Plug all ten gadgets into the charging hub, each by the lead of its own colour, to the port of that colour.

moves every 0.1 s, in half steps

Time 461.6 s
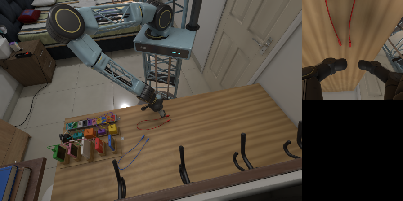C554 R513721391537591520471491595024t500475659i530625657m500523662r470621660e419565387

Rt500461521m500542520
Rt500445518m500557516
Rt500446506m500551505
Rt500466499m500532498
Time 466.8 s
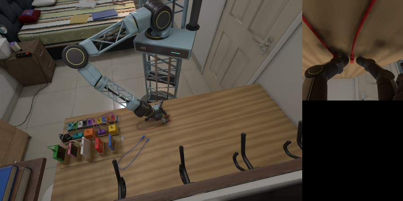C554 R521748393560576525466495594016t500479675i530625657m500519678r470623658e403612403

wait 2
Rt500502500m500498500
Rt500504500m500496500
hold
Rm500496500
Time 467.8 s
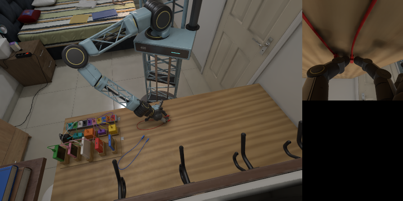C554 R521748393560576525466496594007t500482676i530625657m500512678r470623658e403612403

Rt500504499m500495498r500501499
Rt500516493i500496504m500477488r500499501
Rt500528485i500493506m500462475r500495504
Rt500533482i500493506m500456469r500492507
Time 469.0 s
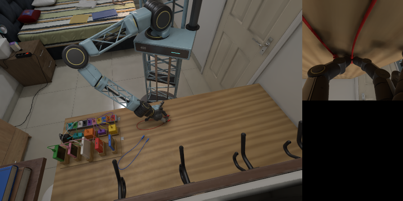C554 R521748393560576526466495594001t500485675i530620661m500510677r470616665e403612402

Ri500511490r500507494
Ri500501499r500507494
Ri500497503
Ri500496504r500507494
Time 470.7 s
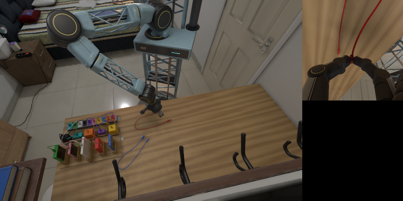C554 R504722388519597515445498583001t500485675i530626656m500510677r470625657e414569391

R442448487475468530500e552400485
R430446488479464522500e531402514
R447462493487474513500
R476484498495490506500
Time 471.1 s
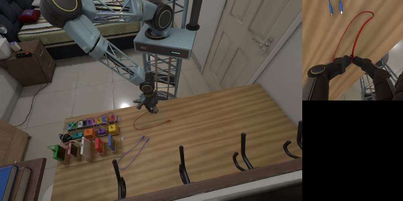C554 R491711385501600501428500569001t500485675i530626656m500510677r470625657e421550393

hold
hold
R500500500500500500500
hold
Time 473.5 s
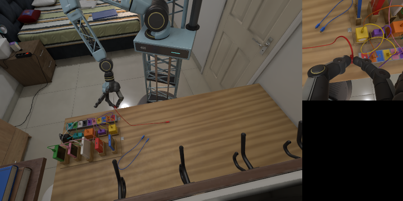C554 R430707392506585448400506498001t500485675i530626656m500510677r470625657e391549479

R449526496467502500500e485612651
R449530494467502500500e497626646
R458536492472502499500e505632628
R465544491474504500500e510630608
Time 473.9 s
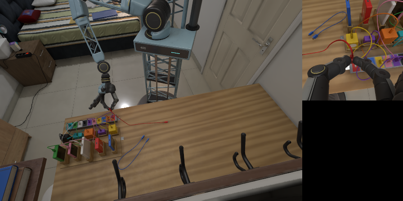C554 R420713391506572431400506497001t500485675i530626656m500510677r470625657e389574507

R475546491482504499500e511612570
R491542495e506576534
R499528496e501540507
Re500516500
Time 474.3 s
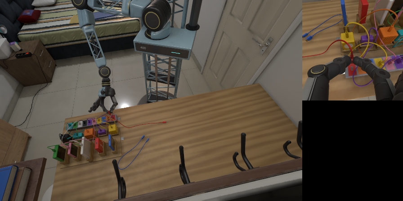C554 R417721389506566425400506498001t500485675i530626656m500510677r470625657e390591517

Re500502500
R500500500e498496494
R500500500498500501500e499500496
hold
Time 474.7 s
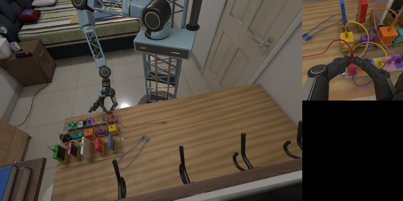C554 R417721389505566425400506498001t500485675i530626656m500510677r470625657e390591517

hold
R501504502500498500500
R502524503501494504500e500520503
R502544506500488510500e498536501
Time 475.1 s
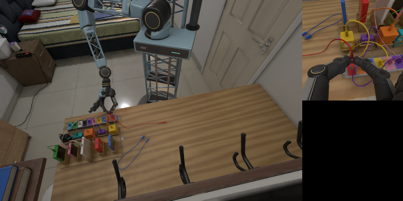C554 R417724390506566425400505496001t500485675i530626656m500510677r470625657e390593517

R502552509498486514500
R502550509498486514500e502544506
R503538508e501532502
R501526502e499518498
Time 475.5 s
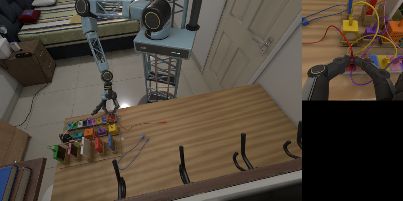C554 R417734391507565425401496487001t500485675i530626656m500510677r470625657e391602518

R500514500e500514497
R500510500e499508496
R500510500
R500510500
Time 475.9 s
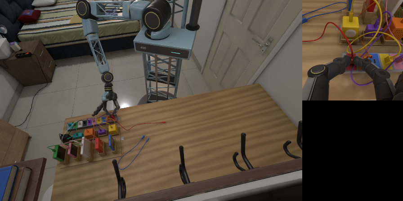C554 R417737391507565425401496487001t500485675i530626656m500510677r470625657e391605518

hold
R500504500
hold
hold
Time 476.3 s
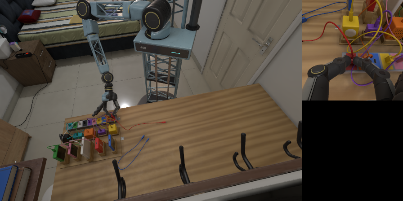C554 R417737391507565425401496487001t500485675i530626656m500510677r470625657e391606518

R502510499
R500516497
R502520496
R502520496
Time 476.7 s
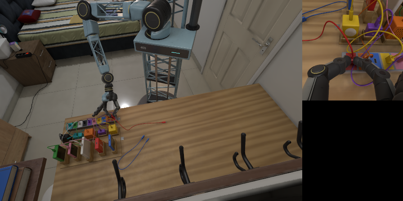C554 R418738391507565424401496487001t500485674i530626656m500510677r470625657e391607518

R501518494
hold
R500514497
hold
R500512497t500523488m500465479
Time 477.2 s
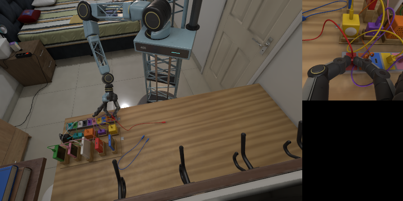C554 R418739391507565424401496487001t500485674i530626656m500510677r470625657e391608518

R500508497t500508497m500487495r500501500
R502502499t500499500m500499500
R501500502m500501500
R502498503m500499500
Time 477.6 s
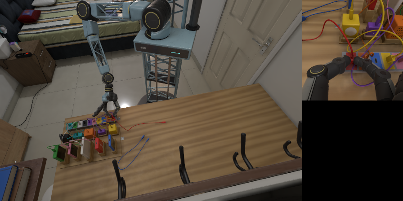C554 R418739391507565425401496487005t500483675i530626656m500512678r470625657e391607518

R502492509
R501486517
R500472523m500497498
R498460527m500497498
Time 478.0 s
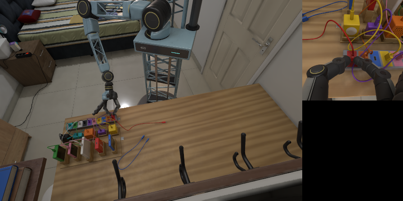C554 R418735394507565425401496487004t500483675i530626656m500511677r470625657e392604521

R497452522m500502500
R499448516t500500501m500504501
R499448511i500499501m500505501
R499452511t500499501
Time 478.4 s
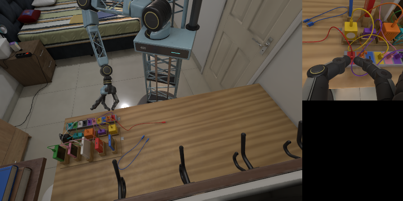C554 R417724398507566425401496488006t500483675i530626656m500513677r470625657e394593526

R501470507m500502501
R500490503
hold
hold
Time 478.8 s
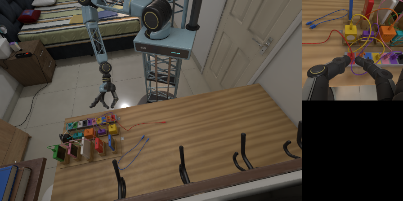C554 R417720399507566425401496487009t500483675i530625657m500515678r470625657e395589528

Rt500499501m500501500
Rt500489504m500511503
Rt500468508m500535507
Rt500440505m500558504
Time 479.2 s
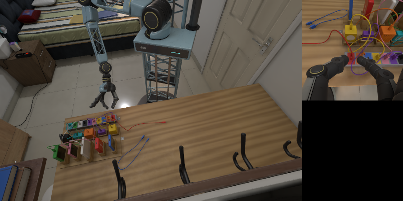C554 R417720399507565425401496487029t500474679i530625657m500526682r470625657e396590528

Rt500438499m500562497
Rt500450493m500545493
Rt500471492
Rt500485494
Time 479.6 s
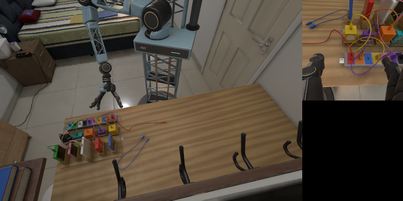C554 R417721399507565425401496487151t500413679i530625657m500588679r470625657e396590528

hold
R502498499t500499498m500499499
R510488497504502502500t500504499m500495499
R521480494508506501500t500508500m500492500
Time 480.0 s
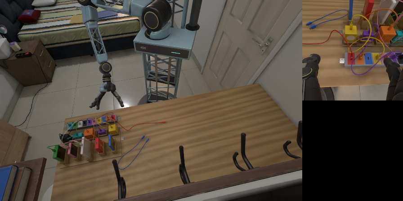C554 R418719399506566425401496488152t500409676i530625657m500587678r470625657e394587525

R524484492516510501500t500510500m500491500
R527490492518512501500t500511500m500490500e466414367
R524494492521512501500t500510500m500490500e476430374
R525496493524512502500t500508500m500489500e485440375
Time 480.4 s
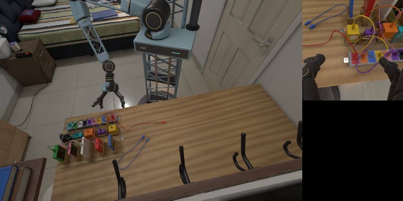C554 R423717398500575434400497496130t500422676i530625657m500575678r470625657e388570500

R527496492528516501500t500506500m500489500e490440366
R528498491531518501500t500506500m500489500e497444358
R530498490533518500500t500506500m500489500e505448360
R530496490533518497500t500507500m500489500e514454371
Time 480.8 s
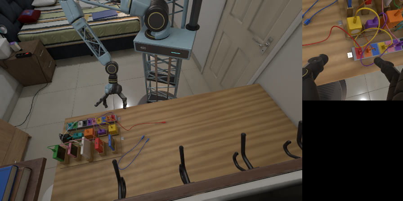C554 R428717397492587452400496508110t500429677i530625657m500562678r470625657e387559473

R530496490532520496500t500508500m500489500e519458377
R530498490532520496500t500509500m500489500e523464383
R528500491532520496500t500509499m500488496e527468391
R530500490529520492500t500509499m500488491e537462385
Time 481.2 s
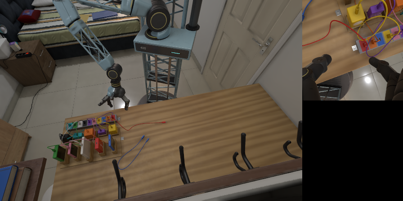C554 R434717396490596475403495522088t500437676i530625657m500549678r470625657e392552450

R529498488529520492500t500509500m500488487e550454372
R535498486527524492500t500509500m500490486e557456375
R542496485525532490500t500509500m500490490e559466386
R547498486523540490500t500510496m500490495e557474398
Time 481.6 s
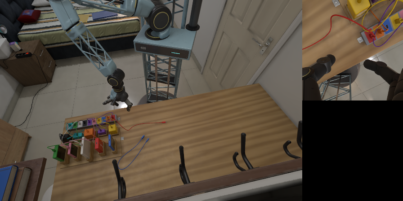C554 R441716395492600496408495539063t500447676i530625657m500534662r470625657e402544426

R556498484515548493500t500511490m500490498e540492424
R566500484506552498500t500511486m500494499e513516455
R569498487503554500500t500511485m500494499e494532476
R567500489502556499500t500510490m500496500
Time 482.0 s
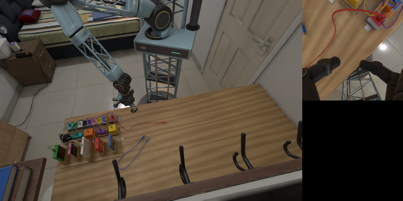C554 R455716393495600505430493571040t500461663i530625657m500525660r470625657e407546415

R567500489502556499500t500508495
R569498487503556498500t500507498
R567498486504554492500t500506500
R567500486506552485500t500505501e482536503
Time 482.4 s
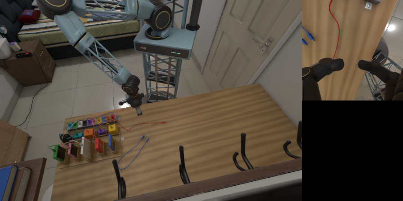C554 R470715390500600509465492593028t500470657i530625657m500522660r470625657e405554411

R566500487506550478500t500501500m500499499
R569498487504546472500t500503499i500498501m500494497r500498502
R574498488501540466500t500501500i500500499m500500499r500499500
R579504487502532463500i500501499m500500501e461562538
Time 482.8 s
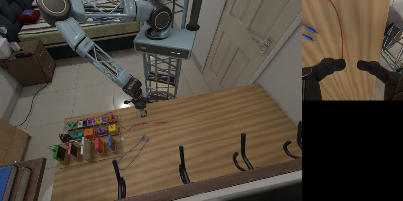C554 R486715388522597509498491600022t500473657i530623658m500519658r470624658e400563416

R577510486499518466500t500504499i500498502m500496499r500498501e468576527
R569518487498506471500t500502500i500501500m500502501r500503497
R544526491t500502500
R519530495498500494500r500505496
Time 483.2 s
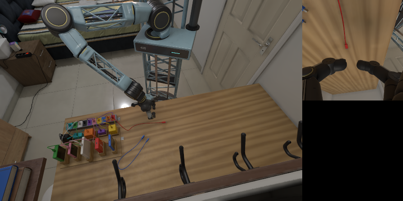C554 R500719385540591507505490599021t500475657i530624657m500520659r470619662e395577417

R504520499r500505496
Rr500505496
Rt500501500
hold
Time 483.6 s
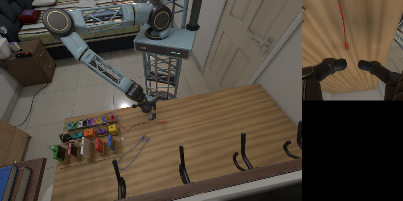C554 R500721385541591507505491599023t500475658i530625657m500522660r470624658e395579417

R503504500
R513520497500498500500r500502498
R525540490500494500500
R536560485500490497500e519568453
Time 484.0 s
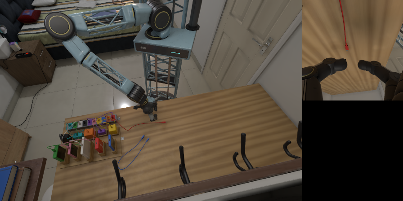C554 R503725384541591507503491600022t500476658i530625657m500522660r470623659e397584413

R543574484500490497500e522584450
R546580485499490498500
R542578485500490500500
R527568492500492500500e524562466
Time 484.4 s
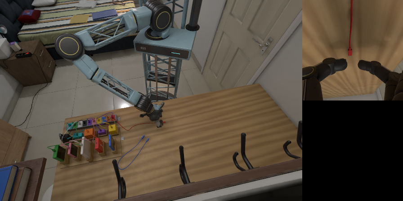C554 R513742381542590511494490599022t500476658i530625657m500522660r470623659e403601401

R510554497e511550489
R502538499
R500528500
R499514498
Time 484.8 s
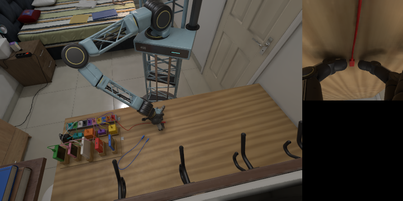C554 R514752381542590512493490599022t500476658i530625657m500522660r470623659e405610399

R500504500
hold
Rt500499501
R501500502
